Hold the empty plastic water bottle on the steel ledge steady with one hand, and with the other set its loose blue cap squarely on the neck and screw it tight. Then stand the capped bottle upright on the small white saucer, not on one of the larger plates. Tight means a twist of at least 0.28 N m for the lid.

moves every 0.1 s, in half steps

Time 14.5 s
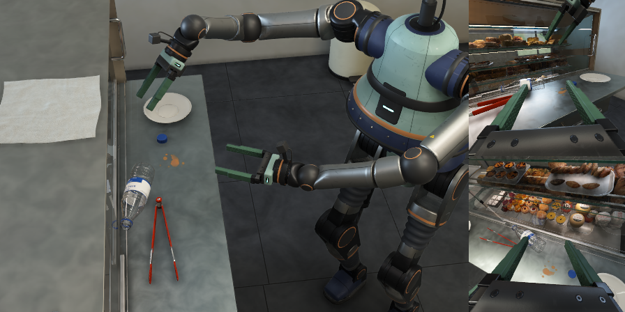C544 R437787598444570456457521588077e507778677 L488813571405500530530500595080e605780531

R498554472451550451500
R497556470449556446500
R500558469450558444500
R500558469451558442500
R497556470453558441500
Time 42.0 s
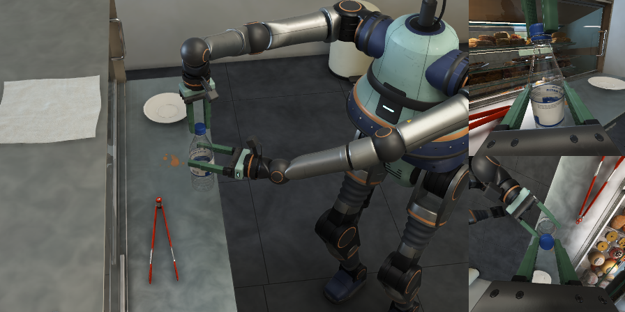C544 R475791576500600500408500460031e510758632 L469814577404500528528500596061e592786556

R496508500500518500500
R496508500499516502500
hold
hold
hold
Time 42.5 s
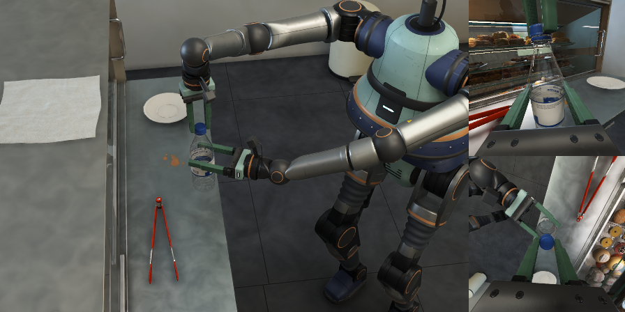C544 R475791576501600500406501467031e510758632 L469814577404500529529500596061e592786555

L494500499500494500519
hold
hold
hold
hold
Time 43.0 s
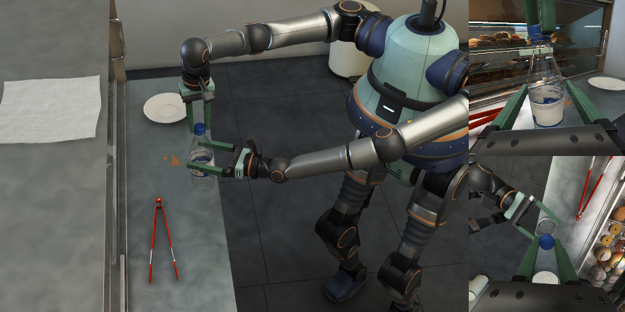C544 R475791576500600500405500470031e510758632 L469814577404500527527500596080e592786556

hold
R495500502 L510504494
R487488503 L530504488
R479470510 L554502482
R474456521 L575496479
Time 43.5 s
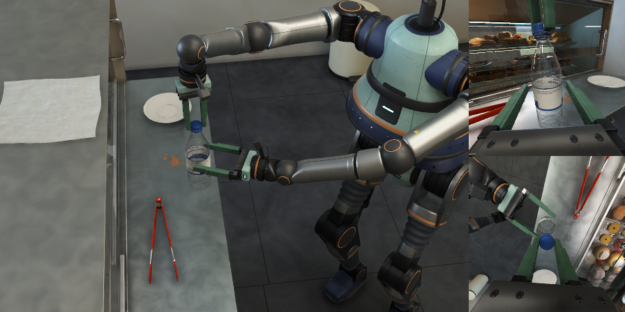C544 R472788577500600500405500470031e511755631 L475815574404501526526500596080e598789545

R467460548e495466520 L577496480
R463476580e476480562 L565496486
R462490604e468498591 L541498494
R463498611e474504597 L519498498
R465502610e480500589
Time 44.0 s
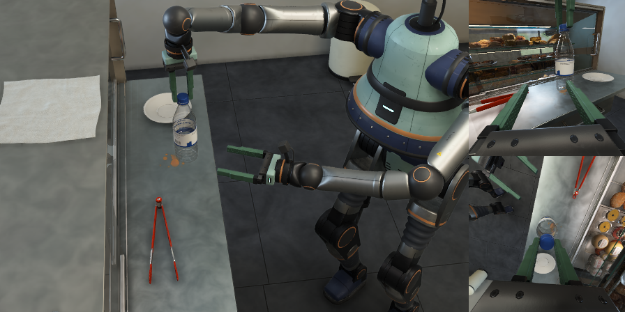C544 R462782599499600500405499469031e506751648 L489814571404501527527500596080e611794531

R465500610e489502584
R466500608e496502576
R465500610e502500572
R466502608
R465504610
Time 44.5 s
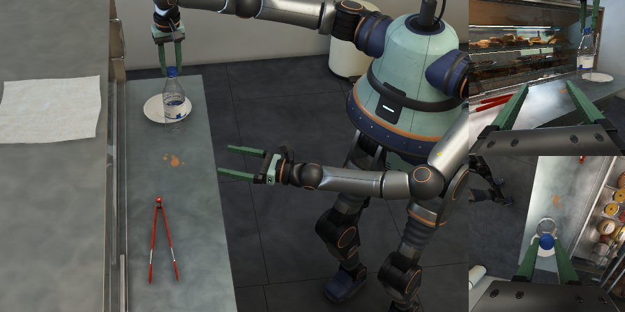C544 R453783629500600500405500469031e505752669 L489814571404500527527500596080e611794531

R465506606
R470508597
R476510580
R481510560500498500500
R487506536
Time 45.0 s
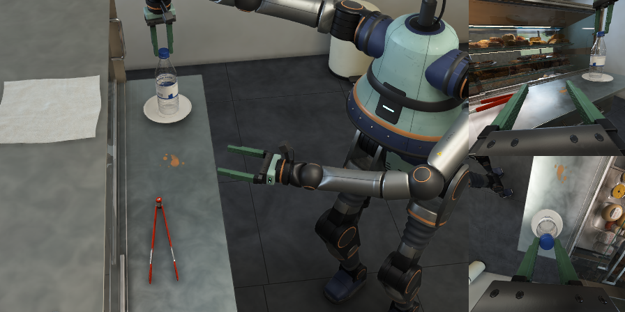C544 R445785653500600499405500469031e506753678 L489814571404500527527500596080e611794531

R495502515
hold
hold
R498514499
R498526499
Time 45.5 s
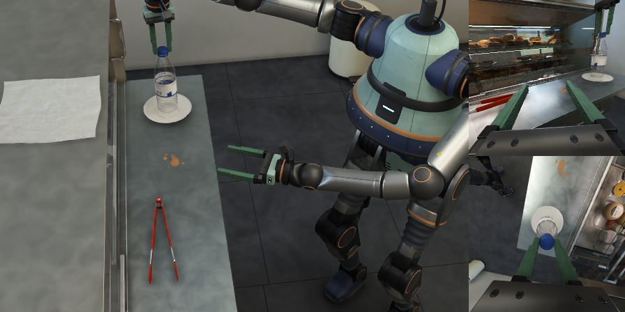C544 R445786655500600500405500469031e506753679 L489814571404500527527500596080e611794531

R498524499
R498514499
R500506500
hold
hold
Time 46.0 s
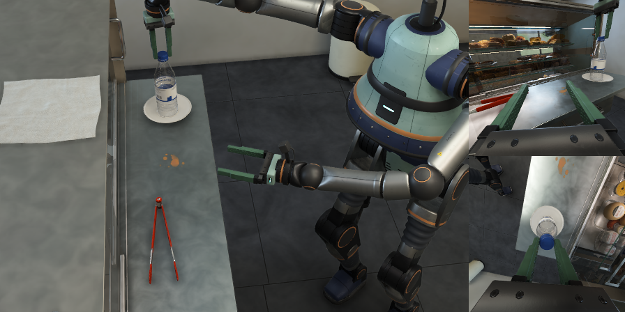C544 R444789655500600500405500469031e506755680 L489814571404500527527500596080e611794531

R498504499500500500526
hold
R500500500
hold
hold
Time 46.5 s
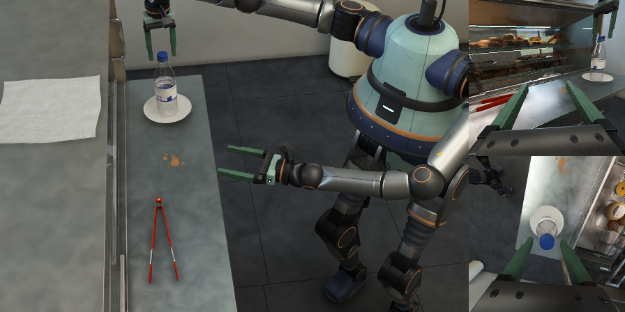C544 R444790655500600500405500469057e506755680 L489814571404500527527500596080e611794531

hold
hold
hold
R500498500
R500484500
R500466500
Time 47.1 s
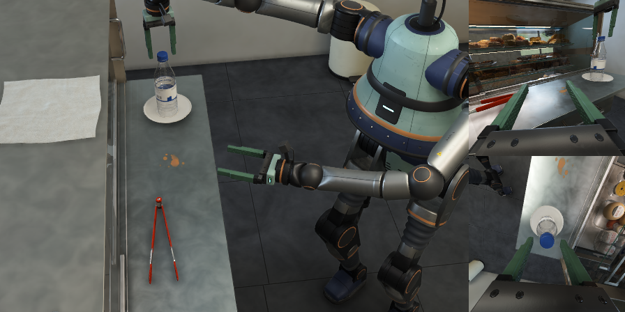C544 R444787655500600500405500468057e506754680 L489814571404500527527500596080e611794531

R500444500
R501432498
R501436498
R500446500
R500468500
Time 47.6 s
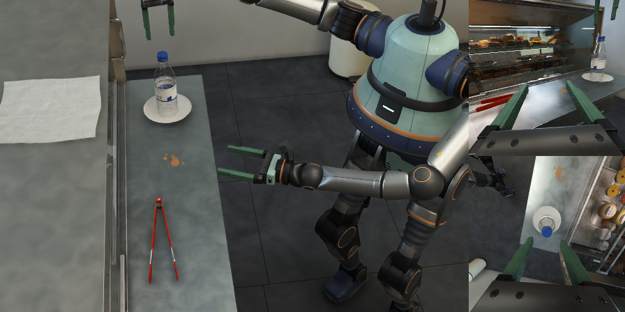C544 R444771655500600500405500469057e507742671 L489814571404500527527500596080e611794531

hold
hold
hold
R500500500
hold
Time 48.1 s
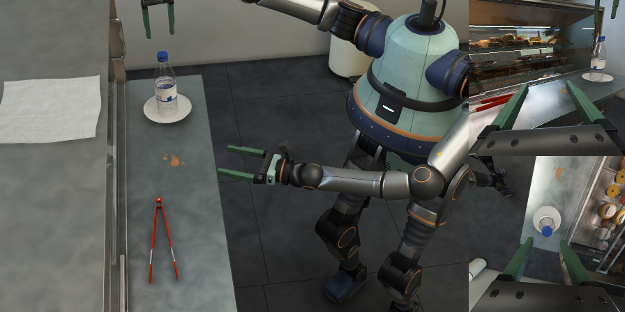C544 R444771655500600500405500469057e508741670 L489814571404500527527500596080e611794531

hold
hold
hold
hold
hold
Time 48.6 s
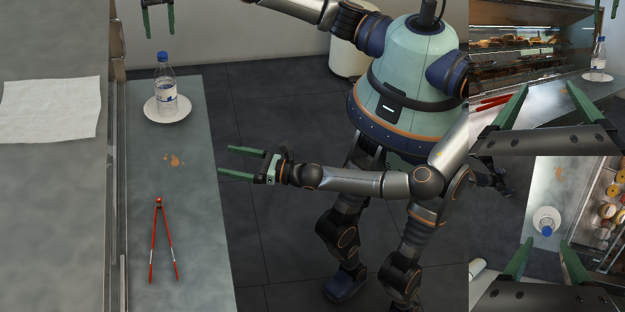C544 R444771655500600500405500469057e508741670 L489814571404500527527500596080e611794531

done
